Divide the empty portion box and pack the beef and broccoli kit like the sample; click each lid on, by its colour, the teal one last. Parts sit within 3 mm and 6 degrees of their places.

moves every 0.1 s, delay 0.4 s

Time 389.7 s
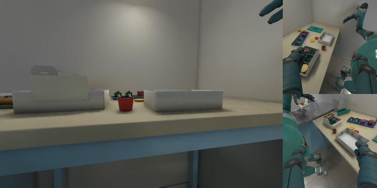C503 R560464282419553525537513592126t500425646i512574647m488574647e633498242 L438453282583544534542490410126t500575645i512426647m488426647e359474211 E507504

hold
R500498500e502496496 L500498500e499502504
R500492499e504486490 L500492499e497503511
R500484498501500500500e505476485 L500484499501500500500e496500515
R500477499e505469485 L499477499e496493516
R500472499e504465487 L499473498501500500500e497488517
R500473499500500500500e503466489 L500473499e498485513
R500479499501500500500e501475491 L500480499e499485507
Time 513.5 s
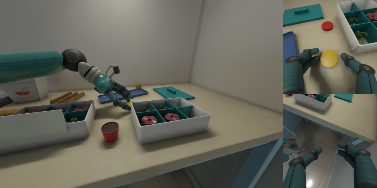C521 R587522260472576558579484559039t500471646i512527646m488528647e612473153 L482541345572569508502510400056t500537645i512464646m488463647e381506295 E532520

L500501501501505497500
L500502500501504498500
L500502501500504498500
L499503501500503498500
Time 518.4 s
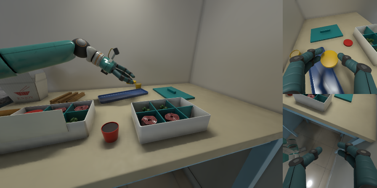C521 R587522260472577558579485559039t500471646i512527646m488528647e612473153 L483522375580557519515512402040t500529645i512474646m488469647e393503306 E532520

L503509538500485501500
L502512526500489501500
L501513514501494500500
L500509506501497500500t500496499
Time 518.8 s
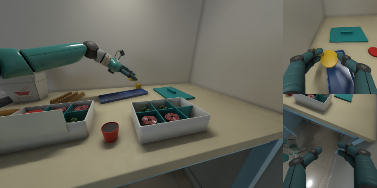C521 R587522260472577558579485559039t500471646i512527646m488528647e612473153 L485524395572557539540512409039t500528645i512475646m488468647e402501312 E532520

Lt500497500i500499500m500506499
L500500500
Lt500497499
L501501501
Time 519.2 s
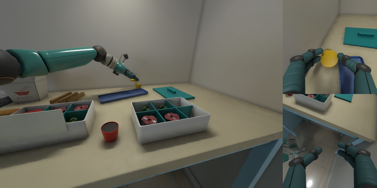C521 R592525254471577557578485560039t500471646i512527646m488528647e618475147 L488531398565557550553513416039t500528645i512475646m488468647e411505306 E532520

L505504505501500500500
L510507509502500500500
L513510512502500500500
L512511511502500500500t500496499
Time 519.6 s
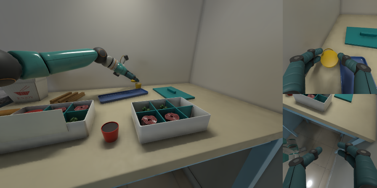C521 R592525255471577557578485560039t500471646i512527646m488528647e618475147 L488531398565557550553513416040t500529646i512474646m488469647e412505306 E532520

L508510507t500495499m500507499
L502508503501499500500i500501500
L500505501t500494499m500508499
Lt500496499m500505499
